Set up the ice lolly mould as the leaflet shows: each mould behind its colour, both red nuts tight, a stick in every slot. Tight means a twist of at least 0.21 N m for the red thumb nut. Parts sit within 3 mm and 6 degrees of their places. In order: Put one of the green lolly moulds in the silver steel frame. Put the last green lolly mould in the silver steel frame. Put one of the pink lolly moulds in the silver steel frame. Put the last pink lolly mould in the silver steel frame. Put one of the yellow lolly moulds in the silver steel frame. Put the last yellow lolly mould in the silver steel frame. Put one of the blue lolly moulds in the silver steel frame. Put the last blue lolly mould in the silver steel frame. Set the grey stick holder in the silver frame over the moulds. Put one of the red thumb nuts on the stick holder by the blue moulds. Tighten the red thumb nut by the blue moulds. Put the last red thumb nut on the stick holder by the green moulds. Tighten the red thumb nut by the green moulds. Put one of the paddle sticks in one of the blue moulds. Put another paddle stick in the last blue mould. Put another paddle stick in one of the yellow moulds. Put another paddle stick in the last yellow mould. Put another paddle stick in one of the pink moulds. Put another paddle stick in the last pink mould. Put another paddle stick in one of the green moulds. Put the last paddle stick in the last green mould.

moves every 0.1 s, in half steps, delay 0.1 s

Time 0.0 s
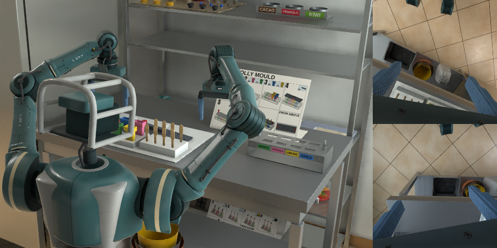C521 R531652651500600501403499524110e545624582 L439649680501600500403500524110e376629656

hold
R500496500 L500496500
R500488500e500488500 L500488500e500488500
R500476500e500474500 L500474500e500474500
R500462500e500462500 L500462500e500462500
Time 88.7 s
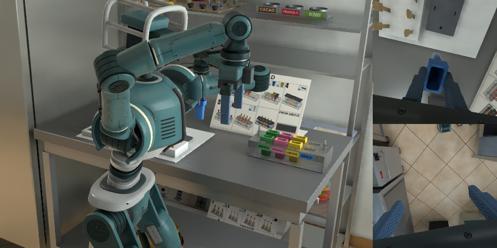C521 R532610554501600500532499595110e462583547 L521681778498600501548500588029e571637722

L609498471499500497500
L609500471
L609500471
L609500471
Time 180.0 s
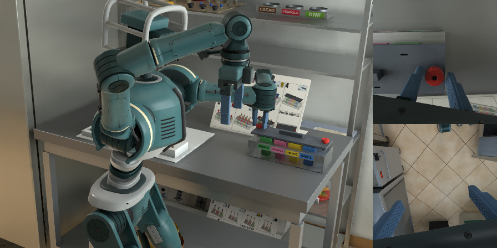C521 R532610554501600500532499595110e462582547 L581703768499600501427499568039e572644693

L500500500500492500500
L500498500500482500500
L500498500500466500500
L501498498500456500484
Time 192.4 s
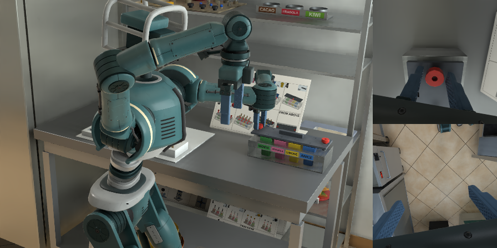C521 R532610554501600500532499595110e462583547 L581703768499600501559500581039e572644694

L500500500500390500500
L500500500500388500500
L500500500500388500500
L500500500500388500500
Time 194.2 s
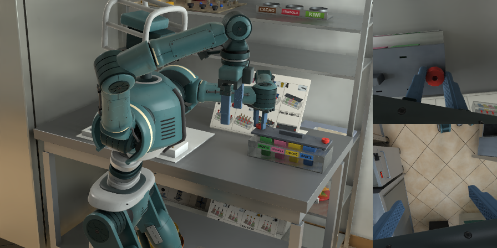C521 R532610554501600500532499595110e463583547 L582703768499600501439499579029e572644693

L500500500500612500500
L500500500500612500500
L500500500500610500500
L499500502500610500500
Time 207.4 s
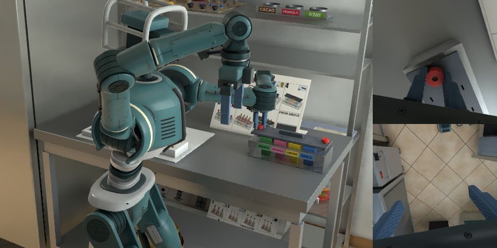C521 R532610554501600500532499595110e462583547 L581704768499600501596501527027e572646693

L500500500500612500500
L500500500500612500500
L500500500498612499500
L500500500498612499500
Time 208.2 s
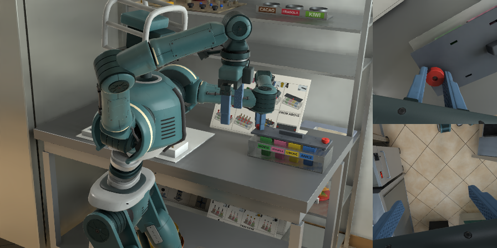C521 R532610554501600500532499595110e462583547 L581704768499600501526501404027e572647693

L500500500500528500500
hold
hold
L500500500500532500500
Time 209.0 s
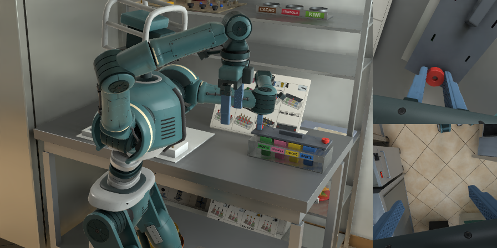C521 R532610554501600500532499595110e462583547 L581704768499600501479501402027e572648693

hold
L500500500500528500500
L500500500500550500500
L500500500498540499500
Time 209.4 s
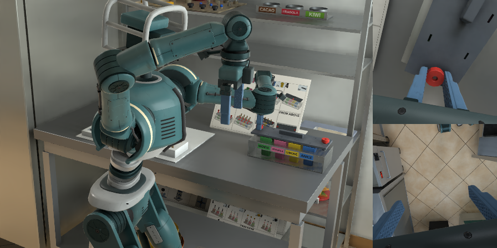C521 R532610554501600500532499595110e462583547 L581704768499600501466501406027e572648693

hold
L499500502500504500500
hold
hold
L500500500500526500500
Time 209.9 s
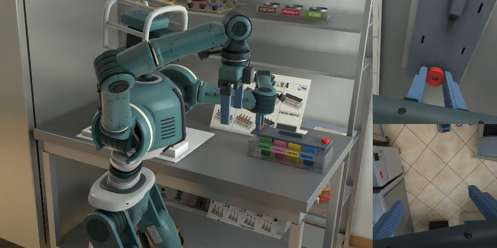C521 R532610554501600500532499595110e462583547 L581704768499600501455501411027e572648693

L500500500500548500500
L500500500500538500500
L499500502500516500500
hold
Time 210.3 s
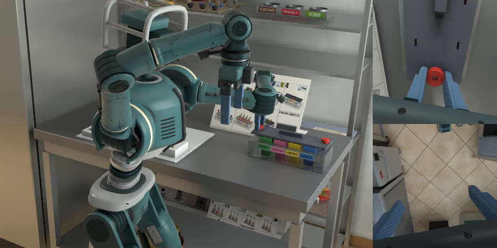C521 R532610554501600500532499595110e462583547 L581704768499600501437500422027e572649693

hold
L500500500500502500514
L500500500500502500512
hold
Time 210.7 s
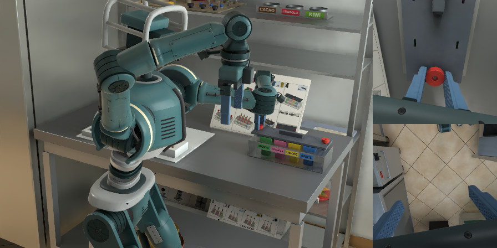C521 R532610554501600500532499595110e462583547 L581704768500600501436500423034e572649693

L500500500
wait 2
L500486500
L500470500e501494503
L500452500
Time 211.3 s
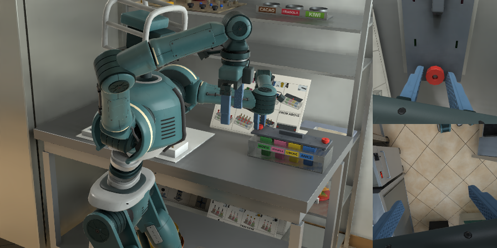C521 R532610554501600500532499595110e462583547 L581702768500600501436500423039e572648693

L500444500
L500452500
L500472500
L500488500
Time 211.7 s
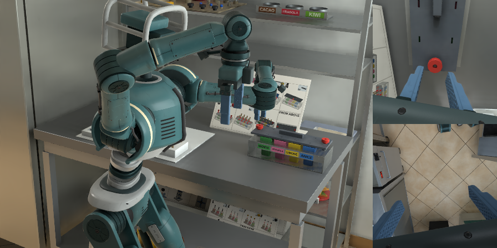C521 R532610554501600500532499595110e462583547 L581692768500600501436501423039e572644694

L500496500
hold
hold
B501500500
B508499500
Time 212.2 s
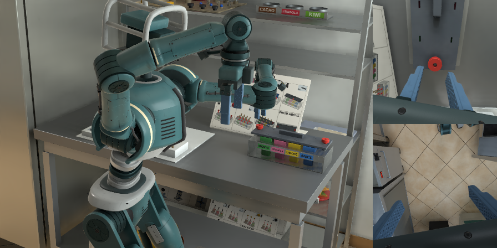C521 R532610554501600500532499595110e462583547 L581691768500600501436500423039e572643694

B522496500
B538493500
B550491500
B556491501
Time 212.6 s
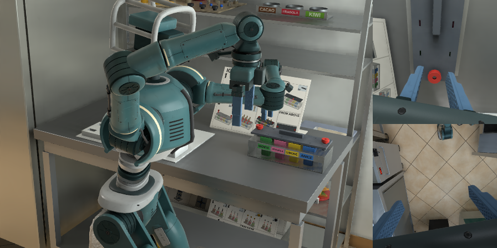C521 R542610549501600500532499595110e470583543 L591691763500600501436500423039e580643690

B557491501
B553491500
B544492500
B530495500
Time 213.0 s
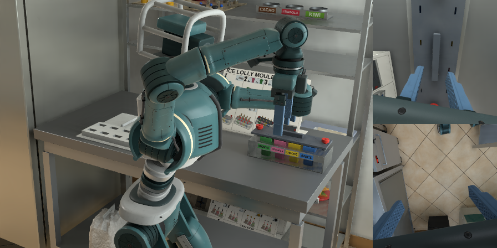C521 R563611538501600500532499595110e491583531 L612691752499600501436500423039e600643679

B514498500
hold
hold
hold
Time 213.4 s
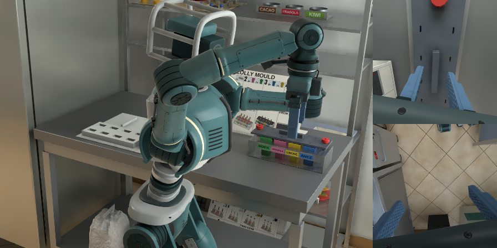C521 R568610535501600500532499595110e498583527 L617691749499600501436500423039e608643674

hold
hold
hold
L496484500
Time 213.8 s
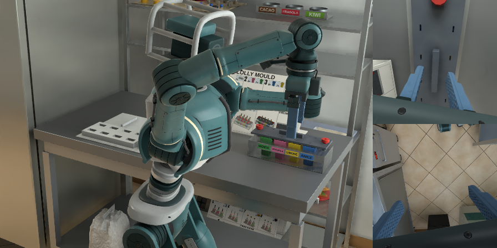C521 R568610535501600500532499595110e498583528 L616691749499600501436500423039e607643675

L488472501500494500476
L461476505500470500500
L434488511500442500500
L415496513500428500500
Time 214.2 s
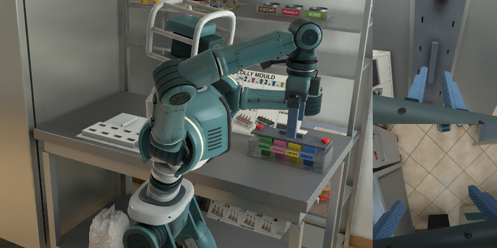C521 R568610535501600500532499595110e498583528 L609687750500600501453501411016e608641675

L410500513500426500500
L408500513500424500500
L408500513499426502500
L408502513499424502500
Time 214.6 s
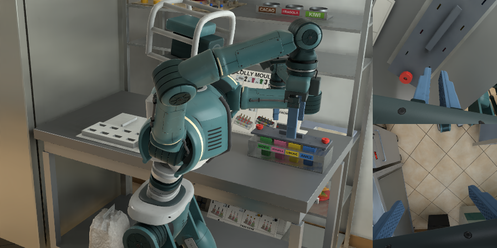C521 R568610535501600500532499595110e498583528 L592687753500600501499501400015e608641679

L408502513500424500500
L408500513500426500500
L408500513500426500500e498506560
L410502514499426502500e495508567
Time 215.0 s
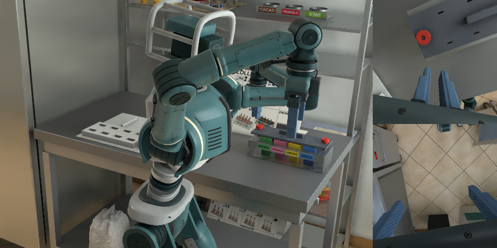C521 R568610535501600500532499595110e498583528 L573687755500600501552501414015e608641688

L408502513499424502500e490506571
L408500513500426500500e486500576
L409500512500426500500e481500580
L408500513499426502500
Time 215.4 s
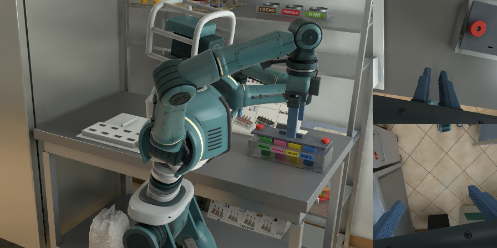C521 R568610535501600500532499595110e498583528 L553687758500600501589501454015e606642703

L408500513499424502500
L410500514500426500500
L408502513500426500500
L408502513499426502500
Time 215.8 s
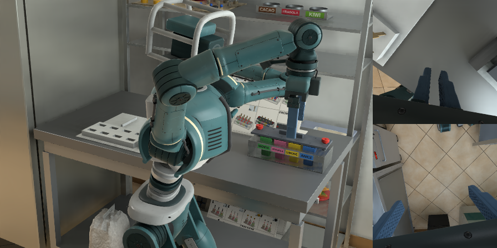C521 R568610535501600501532499595110e498583528 L534687761500600500600500507015e600641721

L408500513499424502500
L408500513502424501500
L410502514502426501500
L417508513499426502500
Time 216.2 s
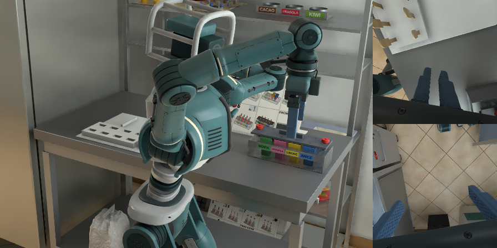C521 R568610535501600501532499595110e498583528 L514687764499600500581500559015e587640739

L427518510499430502500
L444536507500452500500
L462548503502476501500
L480544503
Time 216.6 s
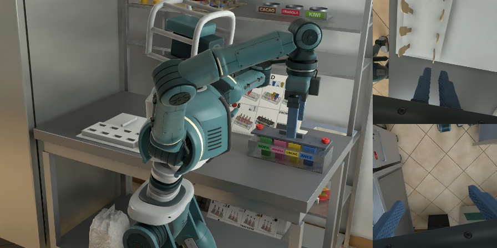C521 R568610535501600501532499595110e498583528 L501692766500600500550500586015e575640749

L493530501
L500516500
L501506498500500500500
L500500500
